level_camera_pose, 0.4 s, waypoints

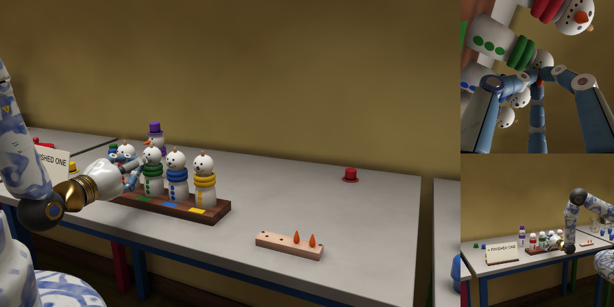R -224 277 786, 46 0 89, -1 -100 1, 5, tips 0 -8 145, 11 6 146, -10 5 146. Base. Camera 392, -1 31 95, 100 4 0
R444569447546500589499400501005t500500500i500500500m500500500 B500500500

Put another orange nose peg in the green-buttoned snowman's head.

R444569447546500589499400501020t500486503i504503500m496502500
